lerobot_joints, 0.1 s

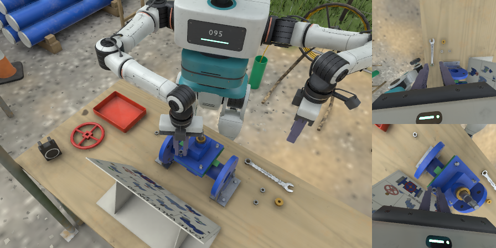R joints 93 15 -90 81 -88 91 -124, 493 -33 177, 0 1 -100, -19 98 1, 16. L joints 123 60 -104 105 -71 100 -61, 420 308 302, 0 0 -100, 96 -27 0, 36. Torso joints 351. Base. Camera 991 87 962, -61 -13 -78, -24 97 3
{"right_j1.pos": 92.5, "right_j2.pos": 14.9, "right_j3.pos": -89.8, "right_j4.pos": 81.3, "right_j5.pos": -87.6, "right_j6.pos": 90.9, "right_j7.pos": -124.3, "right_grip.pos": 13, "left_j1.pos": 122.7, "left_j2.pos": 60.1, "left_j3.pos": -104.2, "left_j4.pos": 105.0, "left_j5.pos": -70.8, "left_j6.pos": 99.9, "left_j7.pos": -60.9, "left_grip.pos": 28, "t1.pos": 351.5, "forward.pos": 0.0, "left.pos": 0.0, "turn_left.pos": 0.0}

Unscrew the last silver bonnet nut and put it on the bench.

{"right_j1.pos": 94.4, "right_j2.pos": 19.1, "right_j3.pos": -88.7, "right_j4.pos": 84.5, "right_j5.pos": -86.1, "right_j6.pos": 93.3, "right_j7.pos": -124.9, "right_grip.pos": 0, "left_j1.pos": 122.7, "left_j2.pos": 60.0, "left_j3.pos": -104.3, "left_j4.pos": 105.0, "left_j5.pos": -70.8, "left_j6.pos": 99.9, "left_j7.pos": -60.9, "left_grip.pos": 28, "t1.pos": 351.6, "forward.pos": -0.2, "left.pos": 0.0, "turn_left.pos": 0.0}
